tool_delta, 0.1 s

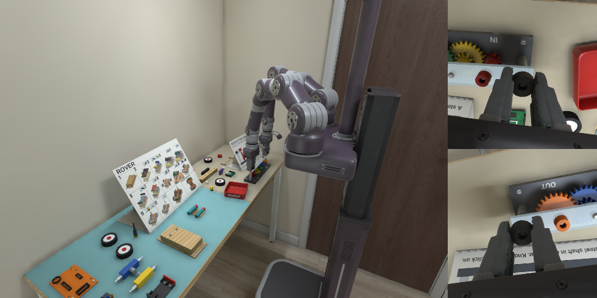R 266 592 1363, 0 100 0, -50 0 -87, 24. L 147 592 1155, 0 100 0, -60 0 -80, 24. Base. Camera 684, 0 38 92, 100 1 0

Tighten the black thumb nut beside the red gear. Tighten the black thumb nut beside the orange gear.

R500500500500500553476 L501500500500500550476 B500500500
